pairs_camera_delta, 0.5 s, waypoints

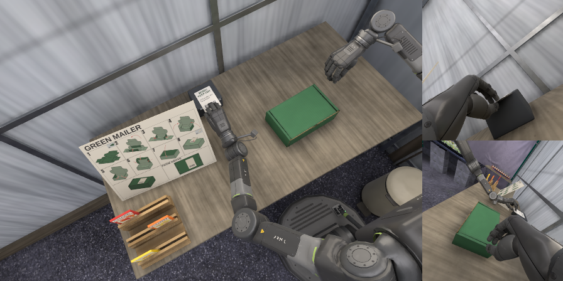R 480 -237 969, 1 56 83, -90 36 -23, 4, tips 15 37 124, 21 56 125, 4 57 125, -12 57 122, -27 59 110. L 8 -141 1074, -37 -56 74, 30 68 66, 0, tips 15 -40 124, 24 -55 125, 6 -55 125, -10 -40 66, -21 -39 59. Base. Camera 1008, -11 -38 -92

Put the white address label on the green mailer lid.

R: position x=+0 y=+0 z=+0 grip=-1 thumb thumb_x=+0 thumb_y=+0 thumb_z=+1 index index_x=+0 index_y=+0 index_z=+0 middle middle_x=+0 middle_y=+0 middle_z=+0 ring ring_x=+0 ring_y=+0 ring_z=+0 little little_x=+0 little_y=+0 little_z=+0 | L: position x=-1 y=-6 z=-24 rotation rx=-0.1 ry=+0.0 rz=+0.0 thumb thumb_x=+1 thumb_y=-10 thumb_z=-3 index index_x=-2 index_y=+7 index_z=-2 middle middle_x=-1 middle_y=+5 middle_z=-3 ring ring_x=+0 ring_y=+0 ring_z=-6 little little_x=+1 little_y=-1 little_z=-5 | base forward=+0 left=+0 turn_left=+0.0
